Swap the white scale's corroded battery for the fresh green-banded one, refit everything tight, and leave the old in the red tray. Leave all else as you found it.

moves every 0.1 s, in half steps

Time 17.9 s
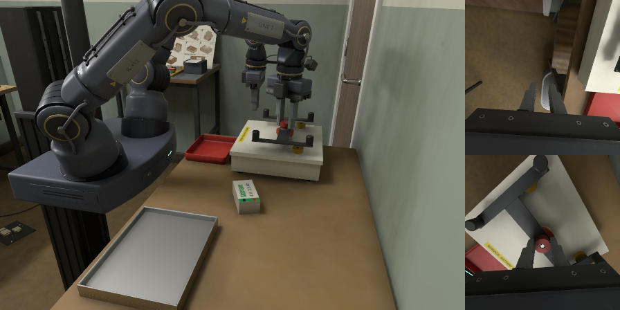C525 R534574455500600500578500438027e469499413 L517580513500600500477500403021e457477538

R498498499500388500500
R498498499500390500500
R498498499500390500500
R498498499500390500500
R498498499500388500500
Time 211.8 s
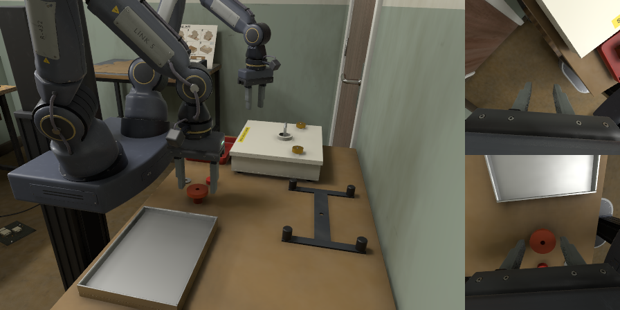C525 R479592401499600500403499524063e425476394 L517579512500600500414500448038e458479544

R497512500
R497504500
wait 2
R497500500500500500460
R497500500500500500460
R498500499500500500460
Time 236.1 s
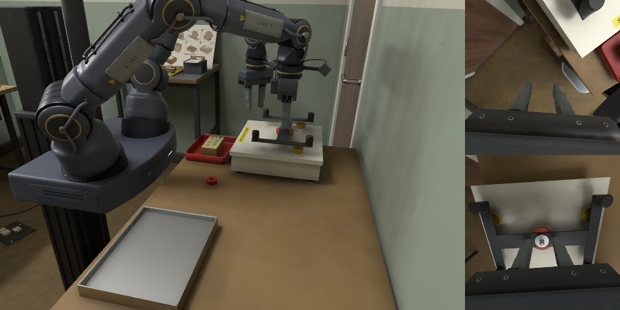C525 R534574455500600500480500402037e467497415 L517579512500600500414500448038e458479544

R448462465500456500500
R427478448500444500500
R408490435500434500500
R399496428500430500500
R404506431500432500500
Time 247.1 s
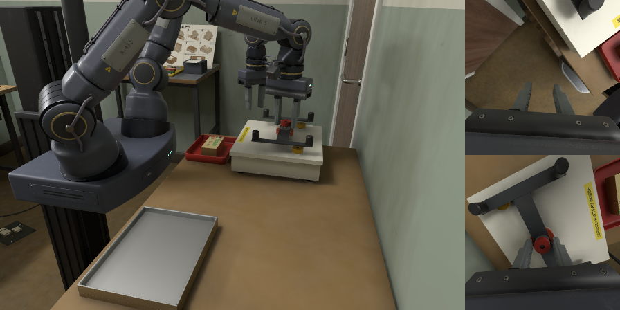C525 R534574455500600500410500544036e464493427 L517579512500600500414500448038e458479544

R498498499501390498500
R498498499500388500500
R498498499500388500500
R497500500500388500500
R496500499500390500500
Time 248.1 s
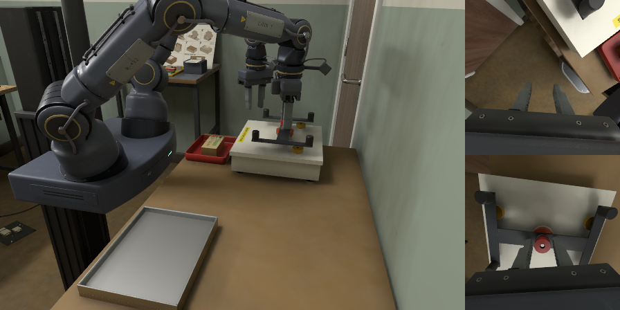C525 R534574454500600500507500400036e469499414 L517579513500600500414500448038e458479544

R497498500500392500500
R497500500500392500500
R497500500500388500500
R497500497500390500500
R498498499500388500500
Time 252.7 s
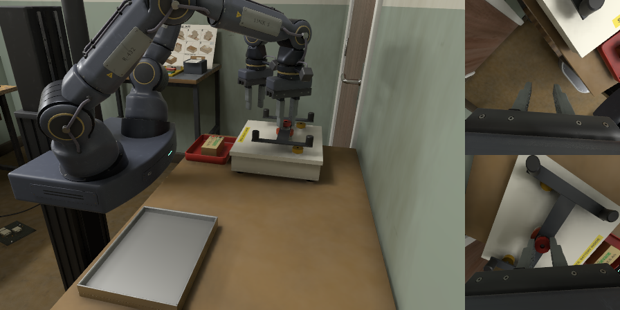C525 R534574455500600500403500476025e466495421 L517579513500600500414500448038e458479544

R497498497500612500500
R497498497500610500500
R497498497500612500500
R497498497500612500500
R497498497500606500511
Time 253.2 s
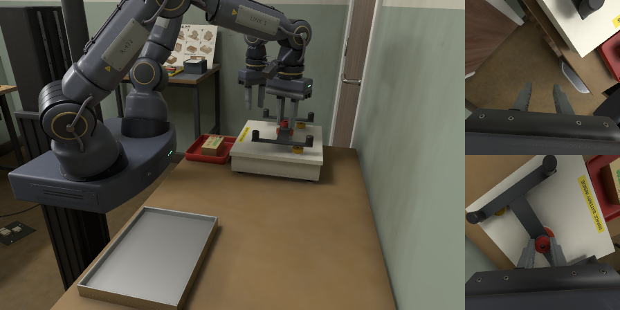C525 R534574455500600500429500571025e463493429 L517579513500600500414500448038e458479544

R497498497500568500500
R497498497500526500500
R497498497500506500500
hold
hold
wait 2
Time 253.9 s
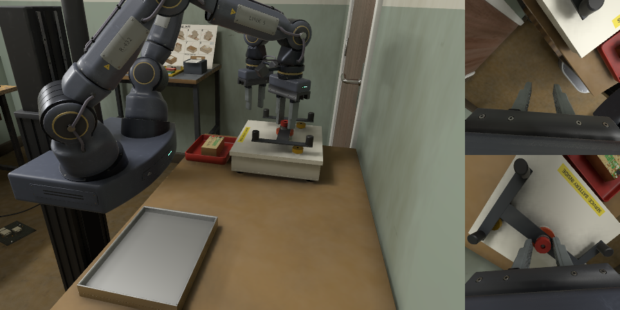C525 R534574454500600500446500584036e462492431 L517579512500600500414500448038e458479544

R496498499500454500500e505504481
R496498499500408500500
R497498497500390500500
R498500499500388500500
R498500499501388498500
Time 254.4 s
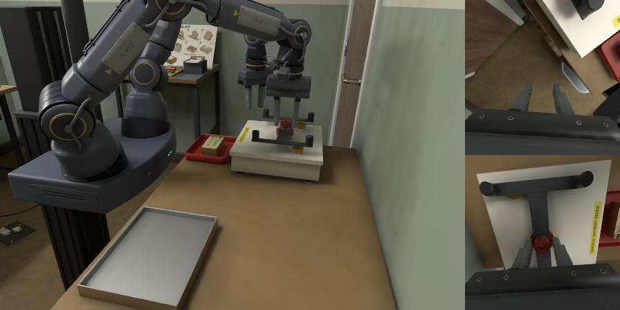C525 R534574454500600500401500514036e464494425 L517579512500600500414500448038e458479544

R498498499501390498500
R498498499500388500500
R497498500500390500500
R497498500500390500500
R497498497500388500500e514516473
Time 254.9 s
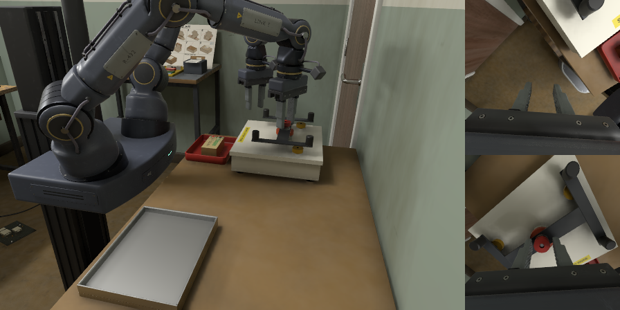C525 R534574455500600500438500421036e466495419 L517579512500600500414500448038e458479544

R498500499500388500500
R498500499500390500500
R497498500500388500500
R497498497500388500500
R498498499500390500500
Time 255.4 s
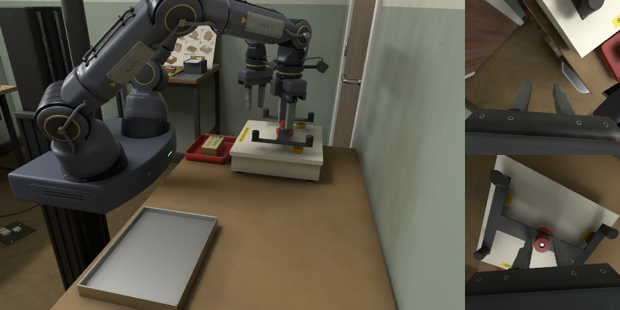C525 R534574454500600500536500407036e469499413 L517579512500600500414500448038e458479544

R497500500500390500500
R497498500500388500500e514518480
R497498497500390500500
R498498499500390500500
R497500500500390500500
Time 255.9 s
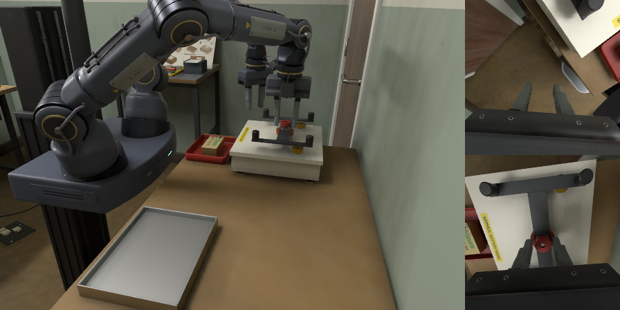C525 R534574454500600500597500474036e472503408 L517579512500600500414500448038e458479544

R498500499500388500500
R497500497500388500500
R497498497500388500500e511522483
R497498500501388498500
R497498500501390498500
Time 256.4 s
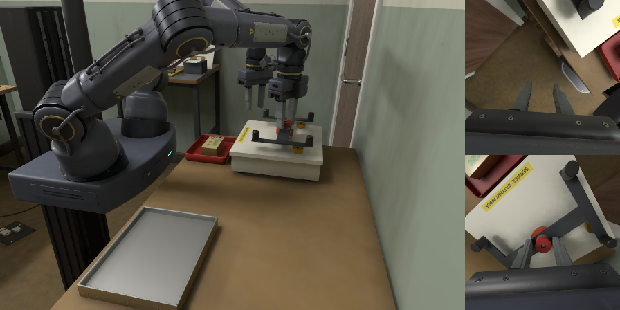C525 R534574454500600500571500570036e474508404 L517579512500600500414500448038e458479544

R497498500500394500464
R498498499500432500500
R498500499500476500500
R497500500500494500500
hold
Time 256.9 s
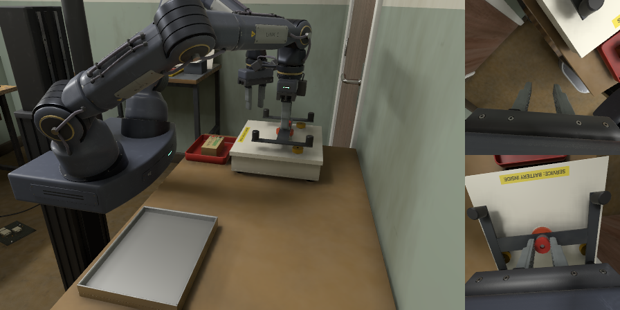C525 R534574455500600500526500596026e475510403 L517579513500600500414500448038e458479544

R497498497
hold
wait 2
R497498497500546500500
R497498497500594500500e496490507
R497498497500612500500
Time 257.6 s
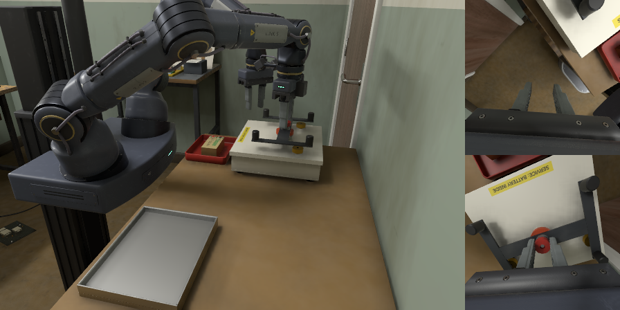C525 R534574455500600500557500582025e475509403 L517579513500600500414500448038e458479544

R497498497500610500500
R497498497500612500500
R497498497500612500500
R495498496500614500500e494488513
R495498496500614500500
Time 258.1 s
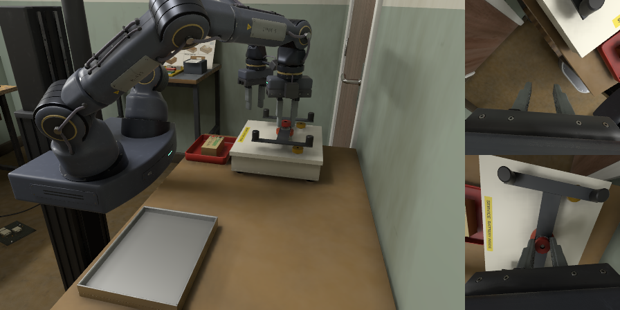C525 R534574455500600500600500493025e472504407 L517579513500600500414500448038e458479544

R495498496499612502500
R495498496499612502500
R495498496500614500500
R495498496500612500500
R495498496500614500500
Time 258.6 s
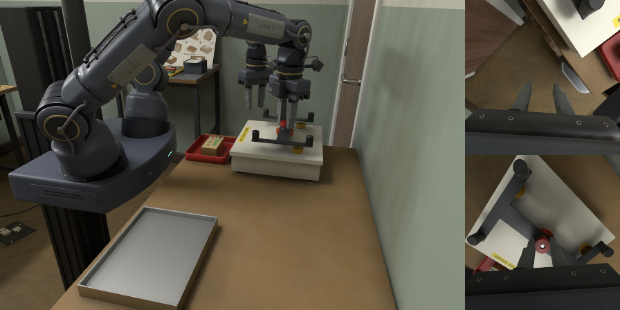C525 R534574455500600500553500415025e469500412 L517579513500600500414500448038e458479544

R494498498500612500500e494490516
R494498498500614500500
R494498498502612501500
R494498498502612501500
R494498498500614500500
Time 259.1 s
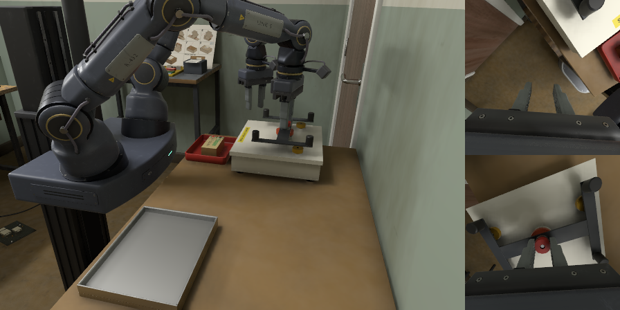C525 R534574455500600500445500417025e467496417 L517579513500600500414500448038e458479544

R494498498500612500500
R494498498500614500500
R496498499500612500500e495494519
R496498499500612500500
R496498499500612500500
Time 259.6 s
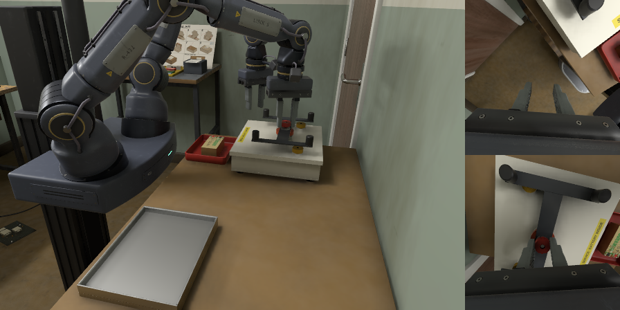C525 R534574454500600500400500505025e465494423 L517579512500600500414500448038e458479544

R496498499500614500500
R496498499500614500500
R496498499500608500511
R496498499500566500500
R497498497500528500500
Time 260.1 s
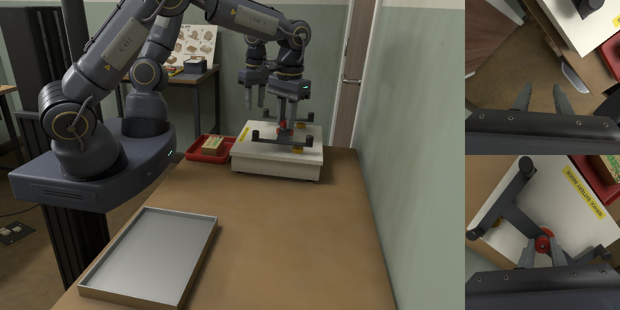C525 R534574455500600500443500582025e462492430 L517579513500600500414500448038e458479544

hold
hold
hold
hold
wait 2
R497498500500454500500
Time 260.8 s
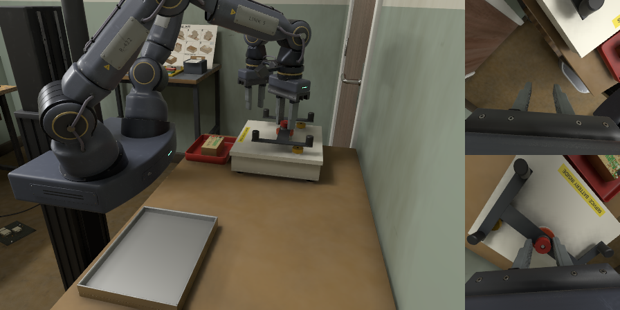C525 R534574454500600500446500584036e462492430 L517579512500600500414500448038e458479544

R497498500500408500500
R498498499500390500500
R497500497500388500500e511510468
R497500497500386500500
R497498497500388500500
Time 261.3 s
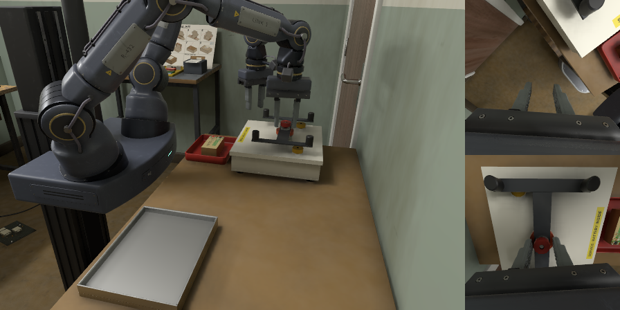C525 R534574454500600500401500515036e465494424 L517579513500600500414500448038e458479544

R498498499500388500500
R498498499502390501500
R497500500502388501500
R497500500500388500500
R497498500500388500500
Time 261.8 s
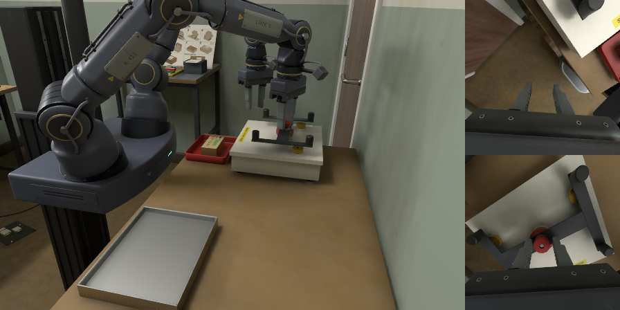C525 R534574454500600500447500415036e467497418 L517579512500600500414500448038e458479544

R498498499500390500500e513516475
R497498497500390500500
R497500497500388500500
R498498499500390500500
R498498499500388500500
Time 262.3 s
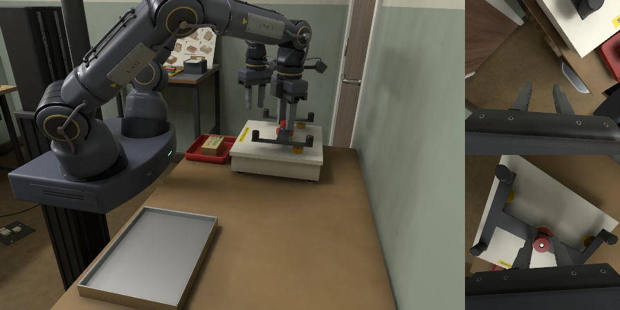C525 R534574454500600500545500411036e470500412 L517579512500600500414500448038e458479544

R497498500500388500500
R497500500500388500500
R498500499500386500500e512522479
R498498499500386500500
R498498499500388500500
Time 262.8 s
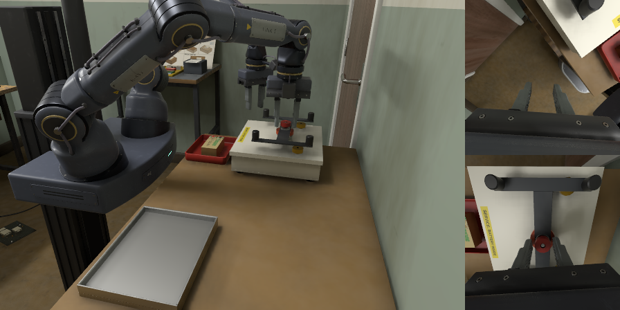C525 R534574454500600500599500485036e472505407 L517579512500600500414500448038e458479544

R497498500500392500500
R496500499500388500500
R498500499500388500500
R498498499500390500500e513524485
R498498499500396500464
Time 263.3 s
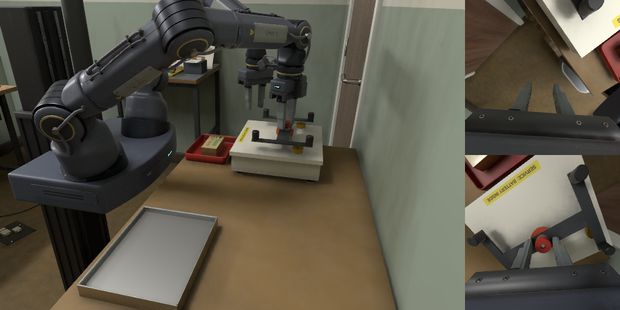C525 R534574454500600500563500577036e475509403 L517579512500600500414500448038e458479544

R497498497500432500500
R496500499500474500500
hold
hold
hold
hold
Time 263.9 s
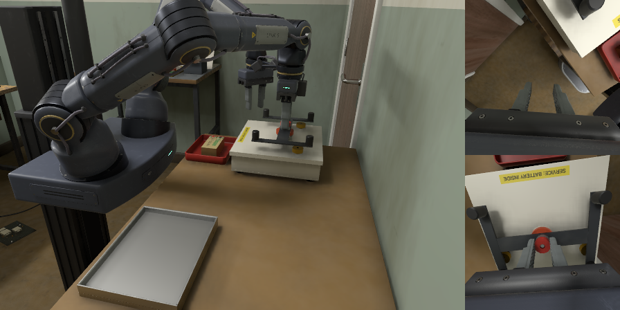C525 R534574455500600500526500596025e475511402 L517579513500600500414500448038e458479544

R497498497500546500500
R497498497500594500500
R497498497500614500500
R497500497500612500500
R497500497500614500500e493486512
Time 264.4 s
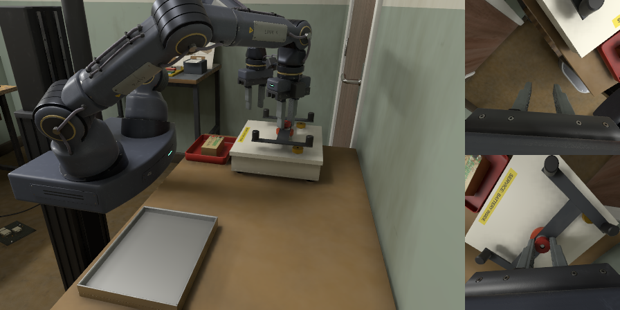C525 R534574455500600500585500553025e474507405 L517579513500600500414500448038e458479544

R497500497500614500500
R495500496500614500500
R495500496500614500500
R495500496500614500500
R495500496500614500500e494488513
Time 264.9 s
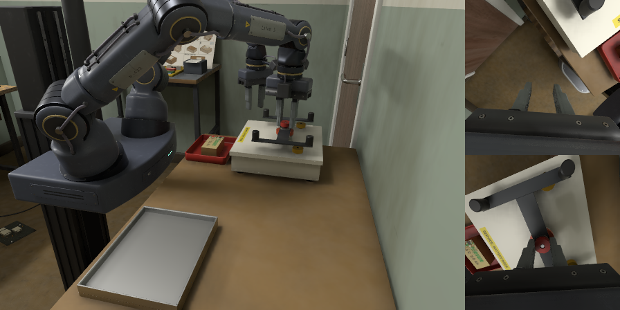C525 R534574455500600500583500445025e471502409 L517579513500600500414500448038e458479544

R495500496500612500500
R495500496500616500500
R495500496500612500500
R495500496500614500500
R494500498500614500500
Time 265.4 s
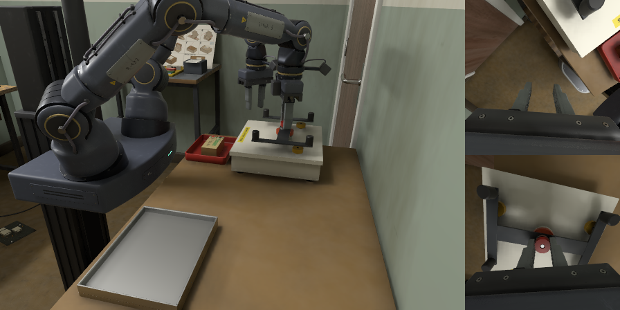C525 R534574455500600500494500400025e469498414 L517579513500600500414500448038e458479544

R494500498500616500500e493492518
R494500498500614500500
R494500498500610500500
R494500498500614500500
R496500499500614500500
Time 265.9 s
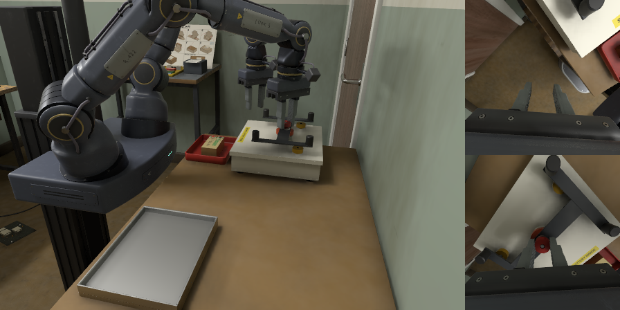C525 R534574455500600500411500455025e466496420 L517579513500600500414500448038e458479544

R496500499500612500500
R496500499500614500500
R496500499500612500500
R497500497500612500500e495496522
R497500497500614500500
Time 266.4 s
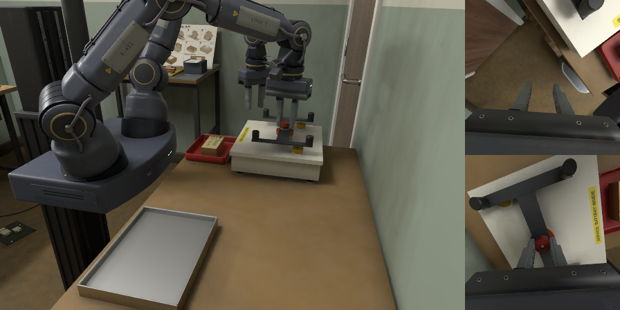C525 R534574455500600500411500546025e464493426 L517579513500600500414500448038e458479544

R497500497500606500511
R497500497500568500500
R497500497500528500500
hold
hold
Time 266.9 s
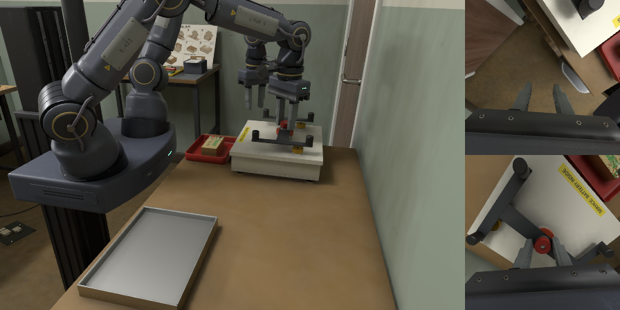C525 R534575454500600500446500584035e463493430 L517579513500600500414500448038e458479544

hold
hold
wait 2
R497498500500454500500
R497498500500408500500
R497498497500390500500
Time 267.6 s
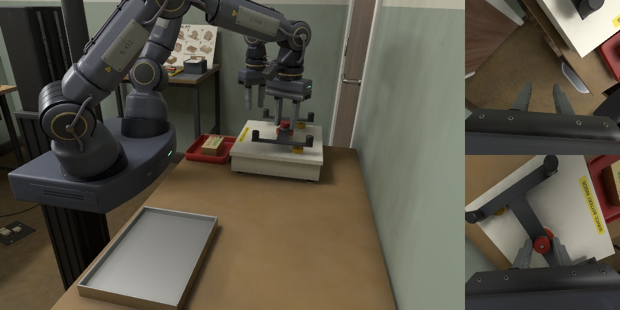C525 R534575455500600500422500562036e463493428 L517579513500600500414500448038e458479544

R497498497500388500500
R497498497500388500500
R498498499500390500500e513512469
R498498499500390500500
R498498499502390501500
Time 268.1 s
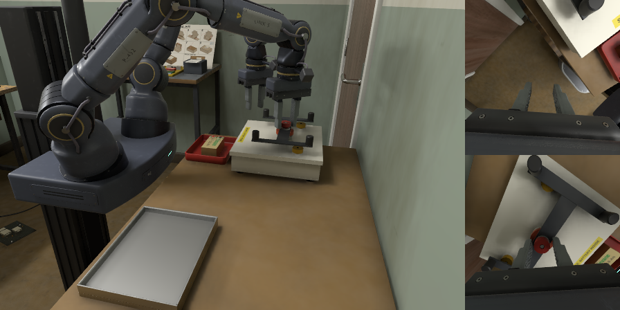C525 R534574454500600500407500463036e466495421 L517579512500600500414500448038e458479544

R497498500502388501500
R497500500500388500500
R497500497500388500500
R497498497500388500500
R498498499501392498500
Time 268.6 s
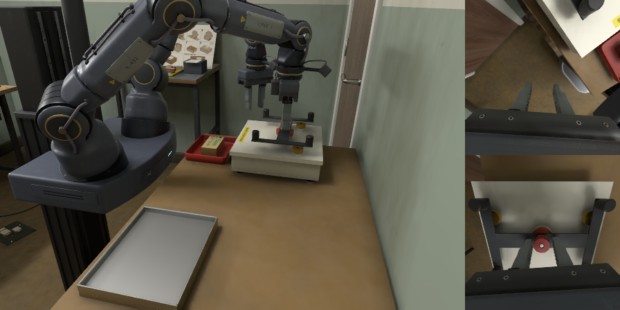C525 R534574454500600500495500400036e468498415 L517579512500600500414500448038e458479544

R497498500500388500500e512516476
R497498500500388500500
R498498499500392500500
R497500497500388500500
R498498499500388500500
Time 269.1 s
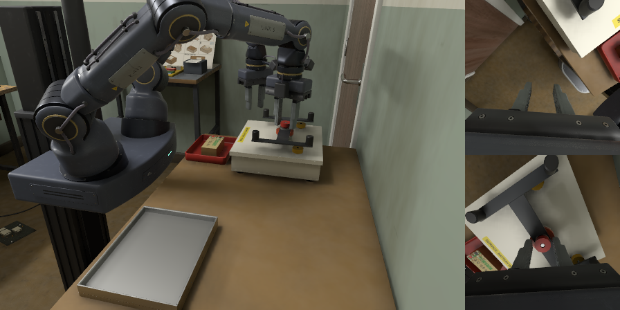C525 R534574454500600500584500445036e471502410 L517579512500600500414500448038e458479544

R498498499500388500500
R497498500500388500500e512522482
R497500500500390500500
R498500499500388500500
R498498499501388498500
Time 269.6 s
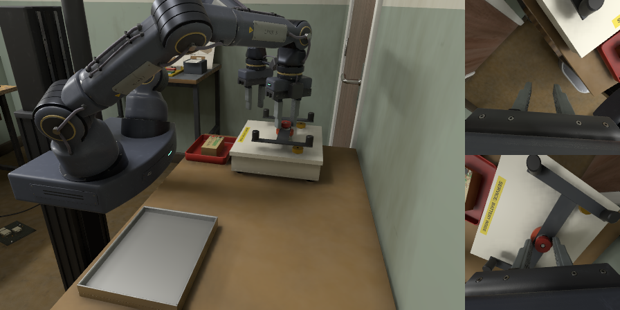C525 R534574454500600500593500536036e474506405 L517579512500600500414500448038e458479544

R497498500500388500500
R497498497500390500500
R498498499500396500464e510522488
R498498499500434500500
R497500500500474500500
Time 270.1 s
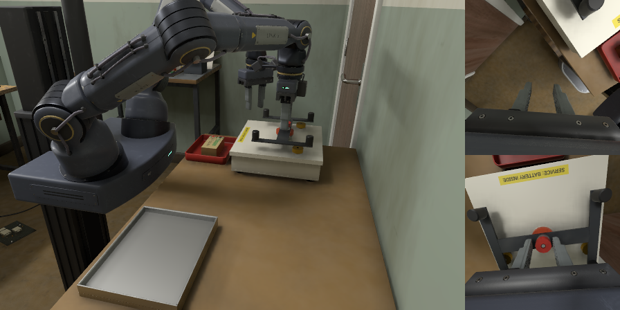C525 R534574454500600500529500596036e475511402 L517579512500600500414500448038e458479544

R497498500
hold
hold
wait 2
R497498497500546500500
R497498497500590500500
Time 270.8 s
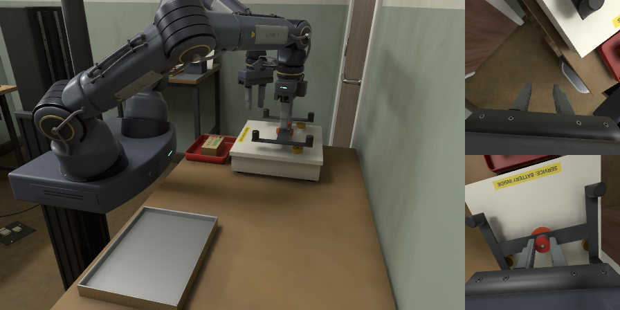C525 R534574455500600500546500589025e475510403 L517579513500600500414500448038e458479544

R497498497500608500500
R497498497500610500500
R497498497500612500500e494486511
R497498497500610500500
R495498496500610500500
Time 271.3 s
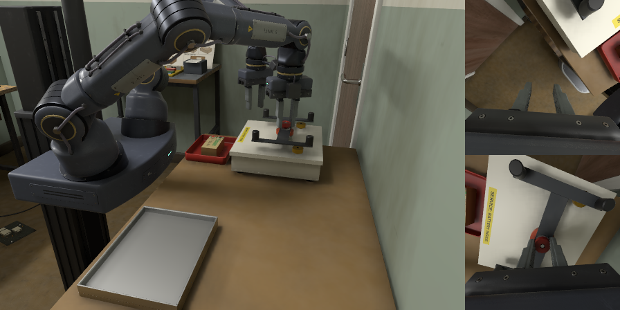C525 R534574455500600500600500508025e473505406 L517579512500600500414500448038e458479544

R495498496500610500500
R495498496500608500500
R495498496500606500500
R495498496500608500500e496492515
R495498496500608500500
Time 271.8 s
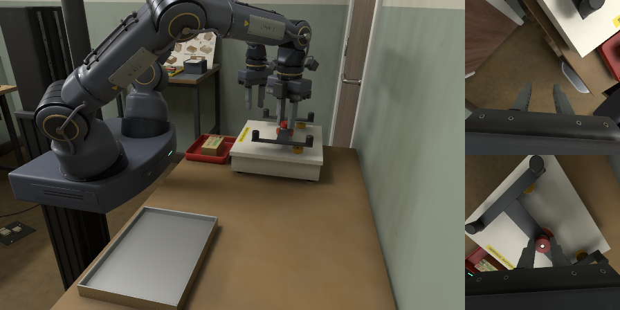C525 R534574455500600500560500420025e470501410 L517579513500600500414500448038e458479544

R495498496500608500500
R495498496500608500500
R495498496502610501500
R494498498502610501500
R494498498500608500500
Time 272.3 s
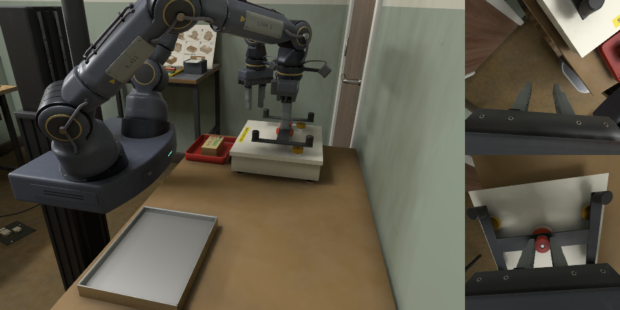C525 R534574455500600500465500406025e468498416 L517579513500600500414500448038e458479544

R494498498500608500500
R494500498500610500500e494492516
R496500499500610500500
R497500497500612500500
R497500497500614500500
